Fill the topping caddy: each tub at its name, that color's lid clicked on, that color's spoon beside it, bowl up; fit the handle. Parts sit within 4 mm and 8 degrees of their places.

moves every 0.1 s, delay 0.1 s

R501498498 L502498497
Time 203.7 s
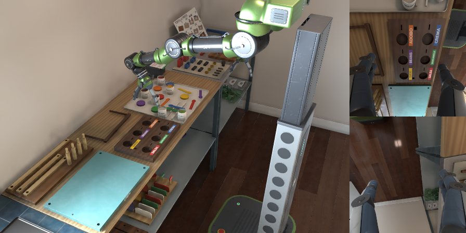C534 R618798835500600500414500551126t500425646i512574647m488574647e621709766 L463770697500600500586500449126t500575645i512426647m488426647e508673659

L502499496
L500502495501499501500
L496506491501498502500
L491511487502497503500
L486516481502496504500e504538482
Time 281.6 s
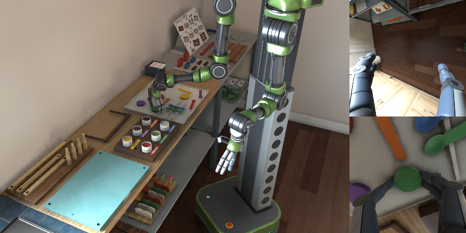C534 R472818752501600499567498425055t500463645i512535647m488535647e566738733 L560782569465583457542555572126t500575645i512426647m488426647e626736648

Rt500500501i500499500m500499500
Rt500509499i500494499m500494499
Rt500518496i500487497m500487497
Rt500526492i500481495m500482495
Rt500524493m500482496
R502501500t500524493i500481495m500481495
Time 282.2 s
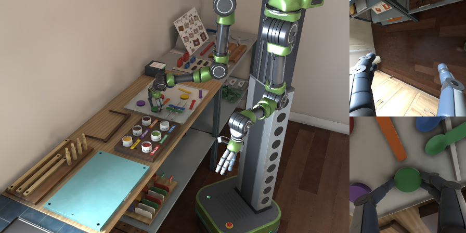C534 R472819752501600499567499425049t500466645i512533646m488532646e566738733 L560782569465583457542555572126t500575645i512426647m488426647e626736648

R502499500
R502492500
R502484500
R501480500
R501481499
R501483491500499501500
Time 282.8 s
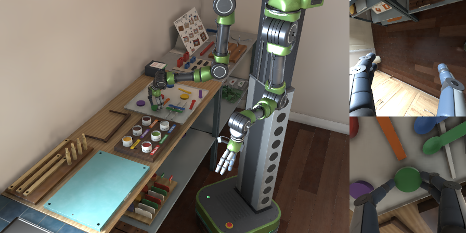C534 R472815752501600499567498425049t500466644i512533646m488532646e567738733 L560782569465583457542555572126t500575645i512426647m488426647e626736648

R502483481499497501500
R503483463499492502500
R504483446498486503500
R506483433498480504500
R506483426497476505500
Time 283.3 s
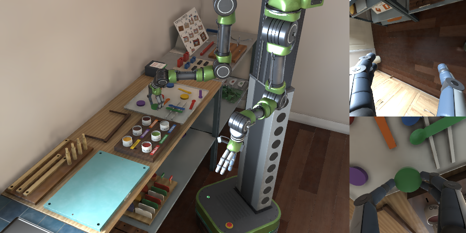C534 R473807741499600498573499431049t500466644i512533646m488532646e571738733 L560782569465583457542555572126t500575645i512426647m488426647e626736648

R506484424497475505500
R506484423497474505500
R506485423497474506500
R506485422498474506500
R506485422498475507500
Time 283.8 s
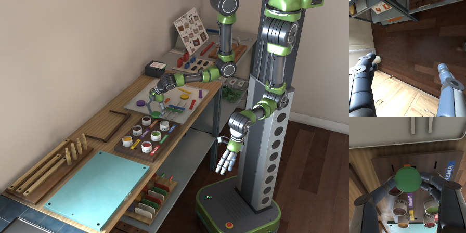C534 R475800704493600493594505466049t500466644i512533646m488532646e575738736 L560782569465583457542555572126t500575645i512426647m488426647e626736648

R505485424498476506500
R505490432498481505500
R504495443499486504500
R503504461
R502509478
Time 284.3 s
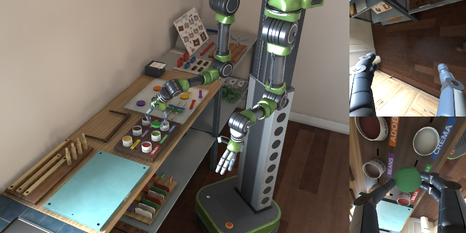C534 R477796676488599490599512493049t500466644i512533646m488532646e569738735 L560782569465583457542555572126t500575645i512426647m488426647e626736648

R501509492499499500500
hold
hold
hold
hold
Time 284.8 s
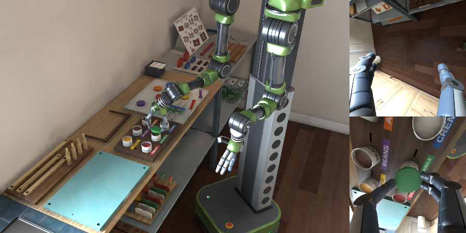C534 R477798671487599489599513496049t500466644i512533646m488532646e567738733 L560782569465583457542555572126t500575645i512426647m488426647e626736648

R502501500499500502500t500534488i500472492m500472492
R503504500499500503500t500537485i500469490m500469490
R503506500499500504500t500538485
R502507500i500468490m500468490
R502507501t500537485
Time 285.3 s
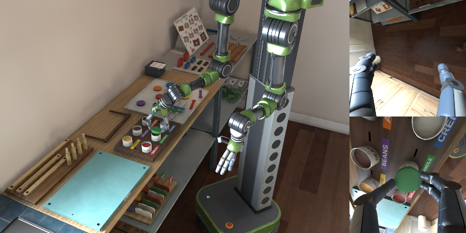C534 R478800670484598488599516496048t500467644i512533646m488532646e568738734 L560782569465583457542555572126t500575645i512426647m488426647e626736648

R501507501
R501507501
R500505500
R499504500
R498502499
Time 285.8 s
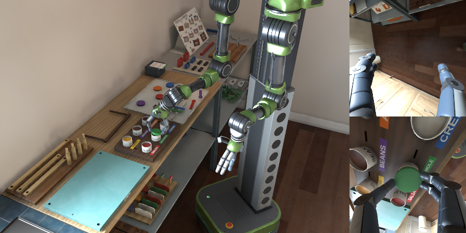C534 R478803670483598488599516496048t500467644i512533646m488532646e568738734 L560782569465583457542555572126t500575645i512426647m488426647e626736648

R497500498501500499500
R497500498502500497500
R496501497505500493500
R497503498507500489500
R497503498509500486500
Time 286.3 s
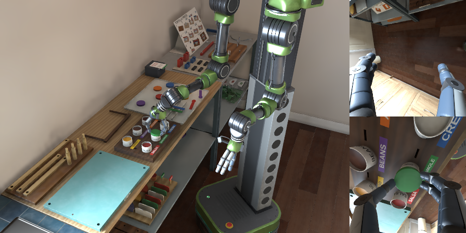C534 R477804669488599491599511496048t500467644i512533646m488532646e565738731 L560782569465583457542555572126t500575645i512426647m488426647e626736648

R498503498509500486500
R500502499507500490500
R501501501
R502503502
R502506502
